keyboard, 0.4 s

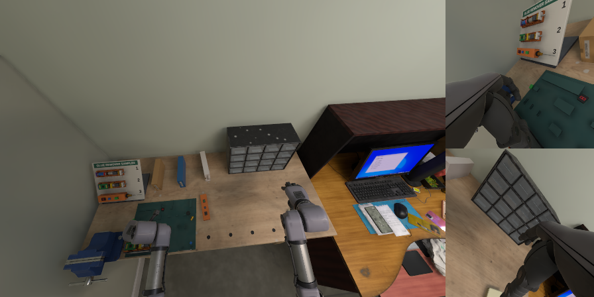R 309 696 240, 21 97 11, -7 -9 99, 96, tips 15 -12 123, 26 105 124, 5 106 125, -16 106 122, -40 102 103. L -388 812 134, 0 100 1, 97 0 -24, 22, tips 15 -21 108, 23 -72 110, 5 -43 74, -11 -40 66, -27 -37 59. Base. Camera 1804, 0 79 62, 100 0 0

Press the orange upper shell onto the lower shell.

L> d2 r1 w1 q1
